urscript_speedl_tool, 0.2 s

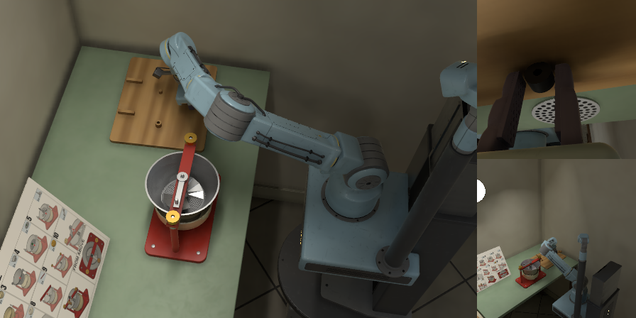R -70 1442 1159, 19 98 -2, 11 0 99, 28. Base. Camera 1473, 4 84 55, 100 -4 0

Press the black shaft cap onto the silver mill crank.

speedl(in_tool([-0.012, 0.010, -0.011, 0.02, 0.66, 0.00]), a=5)
rq_move(128)
set_base([0.000, 0.000, 0.00])
